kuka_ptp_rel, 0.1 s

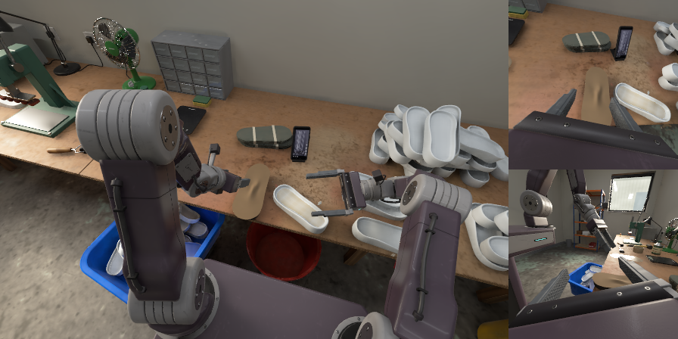R joints 14 72 70 61 102 16, 436 -48 202, -29 95 -12, 91 31 29, 110. L joints 15 19 146 141 29 15, 445 209 186, 65 -14 -75, -20 -98 1, 75. Torso joints 548. Camera 15 21 795, 61 17 -77, 28 -96 0

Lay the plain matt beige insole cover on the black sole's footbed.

L: PTP_REL {A1 0.22, A2 -0.23, A3 0.00, A4 -0.62, A5 -0.13, A6 0.46}
